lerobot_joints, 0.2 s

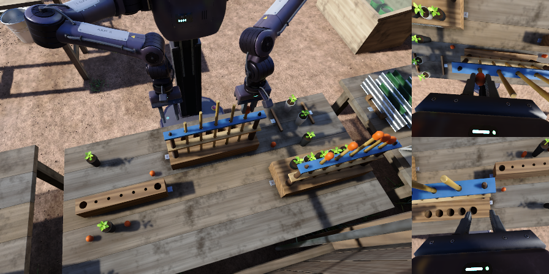R joints 109 49 -113 130 -72 -16 -11, 430 -169 1012, 34 0 -94, 0 -100 -1, 41. L joints 123 23 -123 97 -67 27 -19, 502 114 1069, 0 0 -100, 0 -100 0, 22. Torso joints 790. Base. Camera 943 -172 1780, -46 13 -88, 26 97 1
{"right_j1.pos": 108.9, "right_j2.pos": 49.1, "right_j3.pos": -112.7, "right_j4.pos": 130.0, "right_j5.pos": -71.8, "right_j6.pos": -15.5, "right_j7.pos": -11.3, "right_grip.pos": 38, "left_j1.pos": 122.6, "left_j2.pos": 23.4, "left_j3.pos": -123.2, "left_j4.pos": 97.2, "left_j5.pos": -67.3, "left_j6.pos": 26.8, "left_j7.pos": -19.3, "left_grip.pos": 20, "t1.pos": 789.9, "forward.pos": 0.0, "left.pos": 0.0, "turn_left.pos": 0.0}

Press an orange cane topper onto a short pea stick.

{"right_j1.pos": 109.2, "right_j2.pos": 49.3, "right_j3.pos": -112.5, "right_j4.pos": 130.4, "right_j5.pos": -72.0, "right_j6.pos": -15.5, "right_j7.pos": -11.0, "right_grip.pos": 38, "left_j1.pos": 122.8, "left_j2.pos": 23.3, "left_j3.pos": -123.0, "left_j4.pos": 97.4, "left_j5.pos": -67.7, "left_j6.pos": 26.8, "left_j7.pos": -19.1, "left_grip.pos": 33, "t1.pos": 789.6, "forward.pos": -0.1, "left.pos": 0.0, "turn_left.pos": 0.0}
